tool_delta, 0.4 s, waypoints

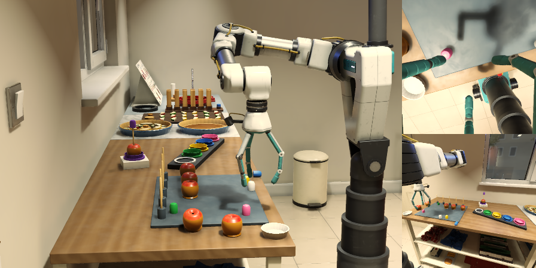R 155 476 1509, 0 100 1, 71 0 71, 88, tips 0 -51 199, 43 25 199, -43 25 199. Base. Camera 1379, 0 22 98, 100 1 0

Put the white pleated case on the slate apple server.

R356405534501499500501t500500500i500500500m500500500
